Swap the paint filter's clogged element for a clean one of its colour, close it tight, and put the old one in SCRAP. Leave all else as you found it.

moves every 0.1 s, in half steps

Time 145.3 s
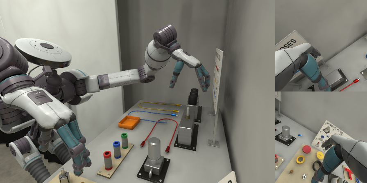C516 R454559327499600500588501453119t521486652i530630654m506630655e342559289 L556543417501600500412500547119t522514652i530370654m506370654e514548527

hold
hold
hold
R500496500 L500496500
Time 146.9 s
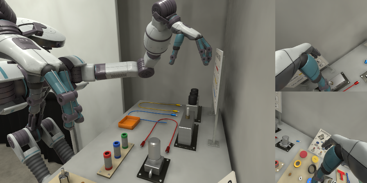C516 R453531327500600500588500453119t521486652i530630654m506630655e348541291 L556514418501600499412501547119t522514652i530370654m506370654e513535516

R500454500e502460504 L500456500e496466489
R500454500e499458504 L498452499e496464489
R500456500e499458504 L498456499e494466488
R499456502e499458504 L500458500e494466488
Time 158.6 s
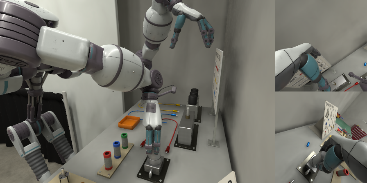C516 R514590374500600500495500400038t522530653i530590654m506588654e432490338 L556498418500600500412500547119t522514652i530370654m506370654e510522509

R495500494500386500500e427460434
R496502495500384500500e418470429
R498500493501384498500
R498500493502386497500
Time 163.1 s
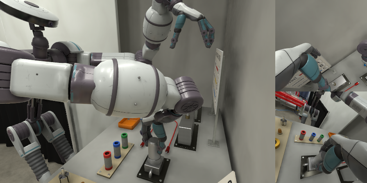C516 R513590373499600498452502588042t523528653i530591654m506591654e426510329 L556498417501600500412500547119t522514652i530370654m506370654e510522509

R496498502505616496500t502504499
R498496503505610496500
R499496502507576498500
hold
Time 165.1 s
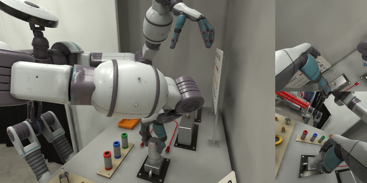C516 R513590373502600501430500572038t523530653i530588654m506588654e430511332 L557498417500600500412500547119t522514652i530370654m506370654e510522509

R499502504496384502500
R499502504494384501500e548476563
R498502503494384501500t501526493i500488497
R498502503494384501500
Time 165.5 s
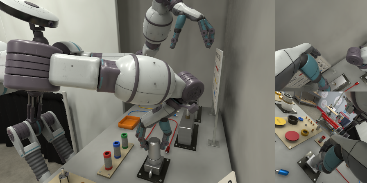C516 R514589373501600501400501501038t523529653i530588654m506587654e440508344 L557498417500600500412500547119t522514652i530370654m506370654e510522509

R496502502496384499500
R496502502497384500500e494450501
R497502500497384500500 L498498499
R497502500497384500500
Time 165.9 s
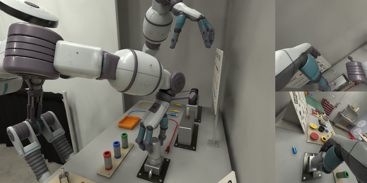C516 R514589374500600501429500429038t524529653i530588654m506587654e439499345 L557498417500600500412500547119t522514652i530370654m506370654e510523509

R496502499498384499500
R496502499498384499500e452448454
R496502499500384497500
R496502499500384497500
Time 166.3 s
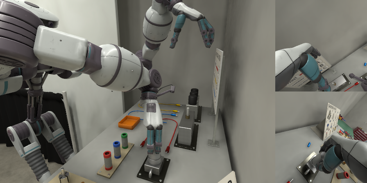C516 R514589374499600500501500400038t524529653i530588654m506587654e431490337 L556498418500600500412500547119t522514652i530370654m506370654e510522509

R495502496500384497500e422468430
R495502496501384498500
R495500496501384498500
R495498496501386498500e408492429
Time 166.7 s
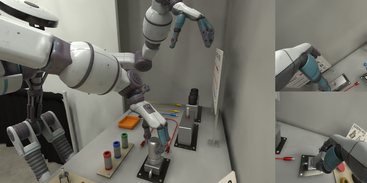C516 R514589374499600499572500431038t524529653i530588654m506587654e416485324 L556498418501600500412500547119t522514652i530370654m506370654e510522509

R495498496502390497500
R498496496504398498500
R498496496504416498500e447492468
R500496497504434498500t499524493i499486497e473472493
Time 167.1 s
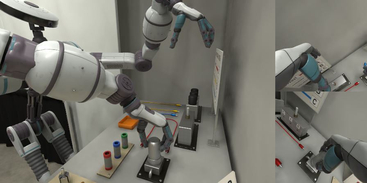C516 R513589374499600499600501492038t524530653i530589654m506588654e403484315 L556498417501600500412500547119t522514652i530370654m506370654e510522509

R500496497503442500500
R500494497501448498500e492470507
R501494498501468498500
hold
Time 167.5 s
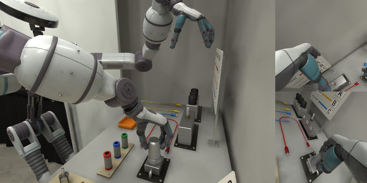C516 R513589374500600499597500525038t524530653i530589654m506588654e402479316 L557498417500600500412500547119t522514652i530370654m506370654e510523509

R501494498
hold
Rt499523494
R501496498t499511498i500494499m500496499
R501498498501502498500t501500500i500501500m500500501e496514492
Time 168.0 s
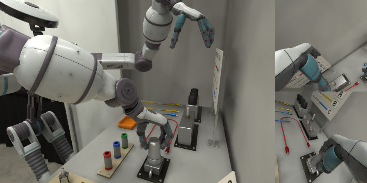C516 R513589374500600500597501526039t524529653i530589654m506588654e402479316 L556498417501600500412500547119t522514652i530370654m506370654e510522509

R501500498501506498500t500499500m500501500e492522487
R501502498500512500500i500501500e492524487
R500506500502528501500t499501500i500501500m500501500e493542482
R500504500500550503500t500500499i500502500m500502500e493572475 Le500500500
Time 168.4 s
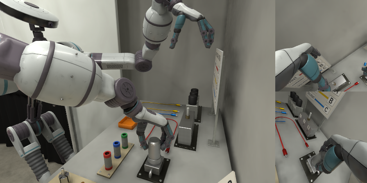C516 R513590374499600501599501512043t524528653i530592654m506590655e401484313 L556498417500600500412500547119t522514652i530370654m506370654e510523509

R501500498500568500500t500499500i500502500m500503500e501590478
R500500500498582499500t500499500m500502500
R503502500498596499500t500499500i500499500
R505500504497606500500t500499500
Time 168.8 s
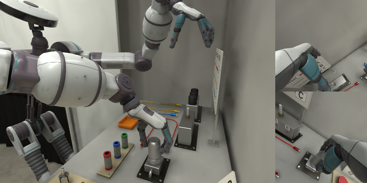C516 R513589373500600502589501455046t524526653i530592654m506592655e404497312 L556498417501600500412500547119t522514652i530370654m506370654e510522509

R504502505497612500500i500498500
R502502504497614500500i500498500e595506570
R502502501498614503500
R501500498498614503500
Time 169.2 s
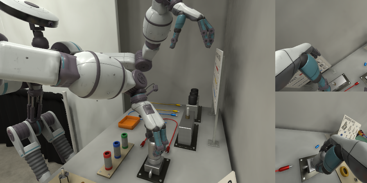C516 R514589373501600502531502405046t523524653i530590654m506592655e420499324 L556498417500600500412500547119t522514652i530370654m506370654e510522509

R500500500496614505500e584504582
R499504502496614505500e579472591
R503498502498616503500e573452596
R503498500498616503500e555486573
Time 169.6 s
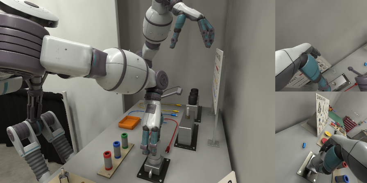C516 R513590373501600500454501411047t523524653i530590654m506592655e435497340 L556498417501600500412500547119t522514652i530370654m506370654e510522509

R501496498500616503500t501503500
R498504499502614504500t500502500e529548529
R501500496500614503500
R501500498500614503500
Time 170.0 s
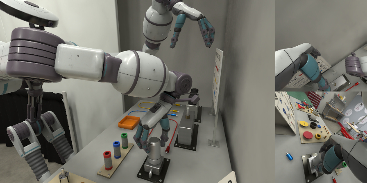C516 R514589373501600499405500469046t523525653i530590654m506592655e440503346 L556497417501600500412500547119t522514652i530370654m506370654e510522509

R497502500502616501500t501501499
R498500499502616501500e483532470
R498500499504616501500
R500500500504616501500
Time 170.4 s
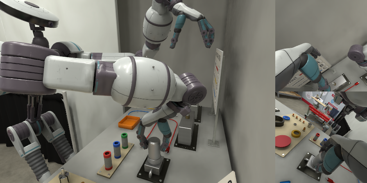C516 R513590373500600499411500546045t524525653i530590654m506592655e437510341 L557498417500600500412500547119t522514652i530370654m506370654e510522509

R498498499503616500500
R498498499503616500500
R499498502504616498500t499499501i500501500
R500498500505616496500
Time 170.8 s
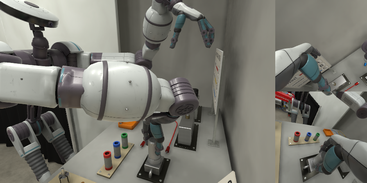C516 R513590373499600498471502596046t524525653i531591654m506592655e424511326 L556498417501600500412500547119t522514652i530370654m506370654e510522509

R500496500505616496500
R500496500505596496500t499500500
R499496502505554496500t499500500i499500500
hold
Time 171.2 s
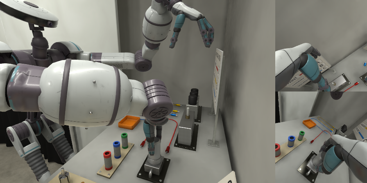C516 R512589373499600499524501597047t523525653i530592654m506592655e409507314 L556497417501600500412501547119t522514652i530370654m506370654e510522509

Ri499499500
Ri500499500
hold
R500500500
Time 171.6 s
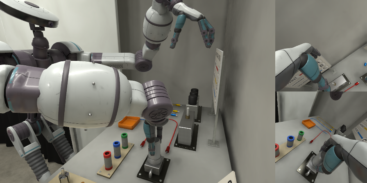C516 R513589373500600500524500597047t522524653i530591654m506592655e408507314 L557498417500600500412500547119t522514652i530370654m506370654e510522509

hold
R502502501
hold
hold
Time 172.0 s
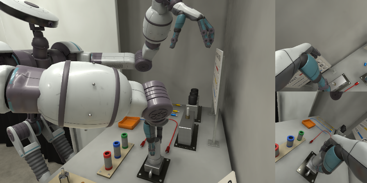C516 R513590374500600500524500597047t522524653i530591654m506592655e408507314 L556498417501600500412500547119t522514652i530370654m506370654e510522509

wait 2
Rt499503500i500498500m500496500
R500500500500498500500t499505500i500496500m500495500
R500500500500496500500t499505500i500500501m500494500
R500500500500496500500t499500500i500501500m500498500
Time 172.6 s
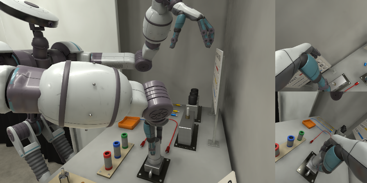C516 R513590374500600500522500597042t522527654i530590655m506588655e409508314 L556498417501600500412500547119t522514652i530370654m506370654e510522509

R500500500500492500500t500509498i500494499m500497499
R500500500500482500500t501518496i500488498m500494498
R501500498497448500500t502525494i500484497m500492497
R501500498497412500500t501520495i500488497m501493497
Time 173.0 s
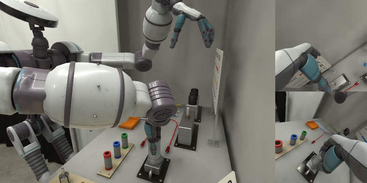C516 R513590373500600500507500600038t522530653i530589655m505588655e412510316 L556498417501600500412500547119t522514652i530370654m506370654e510522509

R502500501499390502500t501520495i500485497m501491497
R502500501499386502500t502523494i499484496m501490497e596510586
R502500501497386500500t502526493i499483496
R500500500496384499500
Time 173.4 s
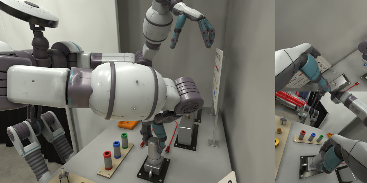C516 R513589373501600501436499577038t522529653i530589654m506587654e429513331 L557498417500600500412500547119t522514652i530370654m506370654e510522509

R500502500494384501500
R500502500494384501500e554478568
R500502500494384501500
R499500502496384499500e528442543
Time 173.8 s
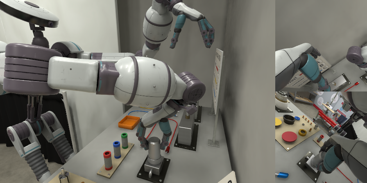C516 R514589373500600502400500508038t522529653i530588654m506587654e439510344 L557498417500600500412500547119t522514652i530370654m506370654e510522509

R500502500496386499500e515432531
R498500499496386499500
R498502499496384499500
R498502499497384498500
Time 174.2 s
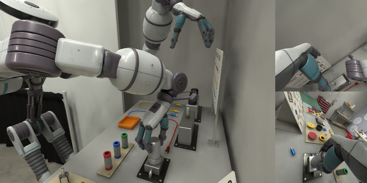C516 R514589374500600501424500435038t522529653i530588654m506586654e440498347 L556498418500600500412500547119t522514652i530370654m506370654e510522509

R498502499498384499500e465444469
R498502499498384499500
R498502499498384499500e446464445
R498502499500384497500
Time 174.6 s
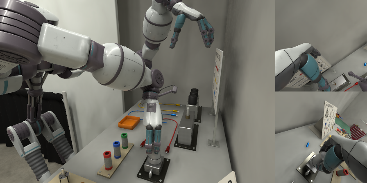C516 R514589374499600500493499400038t522529653i530588654m506586654e432489340 L556498418500600500412500547119t522514652i530370654m506370654e510522509

R498502496501384498500
R498500496501384498500
R498500496502386497500e408484422
R497498498502386497500
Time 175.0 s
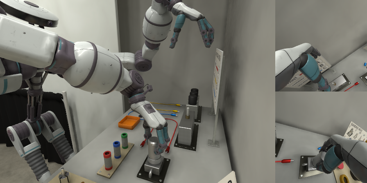C516 R514589374499600499566500425038t522529653i530588654m506586654e418485326 L556498418501600500412500547119t522514652i530370654m506370654e510522509

R497496498502388497500
R500496497504392498500e422498445 Le500502500
R500496497504408498500
R500494497504428498500
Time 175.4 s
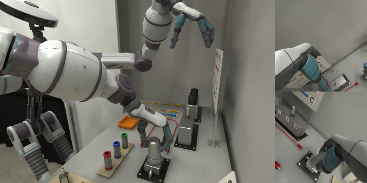C516 R513589374499600499599501488038t523529653i530588654m506586654e404484316 L556498417501600500412500547119t522514652i530370654m506370654e510522509

R498494499504440498500
R498494499503444500500e484478498
R500494497501460498500
R501492498
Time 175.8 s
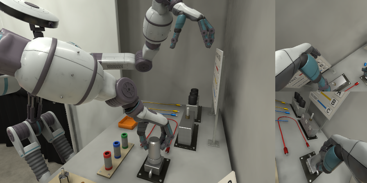C516 R513589374499600499597501524038t523529653i530588654m506586654e401481315 L557498417500600500412500547119t522514652i530370654m506370654e510523509

R501492498503496500500
Rt499526492
hold
hold
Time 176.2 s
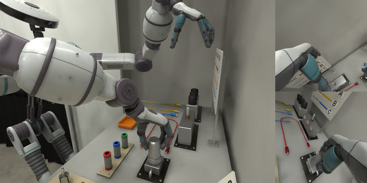C516 R513589374499600500597501526038t523529653i530588654m506586654e401482314 L556498417501600500412500547119t522514652i530370654m506370654e510523509

R500494500501502498500t499516497i500490498m500495499
R500496500501504498500t500503500i500498500m500499500e496516492
R500498500500508500500t500499500i500501500m500501500e496524489
R500502500500516500500e492526487
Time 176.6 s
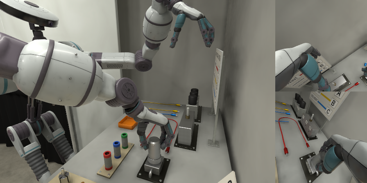C516 R513589374499600500597501522042t523526654i530589655m506587655e400484313 L556497417501600500412501547119t522514652i530370654m506370654e510522509

R499506502500536500500i500501500m500501500e495552484 Le501502498
R500502500500558500500t501500500i500501500m500501500e500562483 Le500500500
R501500498500574500500t501497500i500503500m500503500
R502500501498588499500i499503500
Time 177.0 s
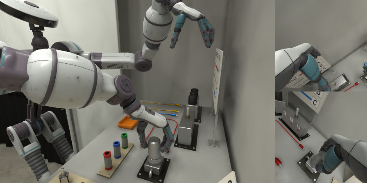C516 R513589373499600501598501482046t523525653i530592655m506590655e401493311 L556498417501600500412500547119t522514652i530370654m506370654e510522509

R502502504498600499500t500498500i500502500
R502500504497608500500t499499500i500499500m500501500e581504552
R502500501499614502500
R502500501498616503500t499500500e596504576
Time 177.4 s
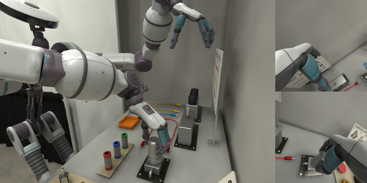C516 R514589374501600502559501420048t523524653i530592655m506591655e414496319 L556498417500600500412500547119t522514652i530370654m506370654e510523509

R503500500496616502500t499500500
R502500501496614502500
R498508503498614503500e579512578
R500502500499614504500e575478587
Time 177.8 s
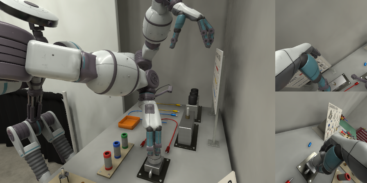C516 R514590373501600501485501401048t522523653i530592655m506592655e429499333 L556498417501600500412500547119t522514652i530370654m506370654e510522509

R503496500499616504500e563484579
R502496501499616504500
R499500502499616504500t500501500e536538542
R500502497500614503500e526534529
